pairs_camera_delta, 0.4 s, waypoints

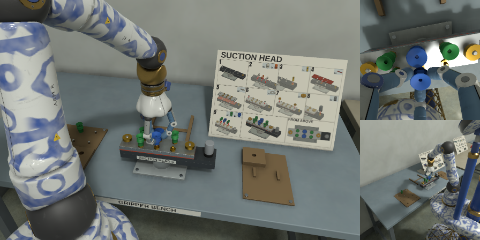R -69 45 805, 0 80 60, 65 46 -61, 24, tips 0 -19 146, 18 11 146, -17 10 146. Base. Camera 1494, 1 -81 -59

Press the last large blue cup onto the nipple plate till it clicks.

position x=+0 y=+8 z=+6 grip=-15 thumb thumb_x=+0 thumb_y=+11 thumb_z=-5 index index_x=-14 index_y=-9 index_z=-7 middle middle_x=+14 middle_y=-8 middle_z=-7
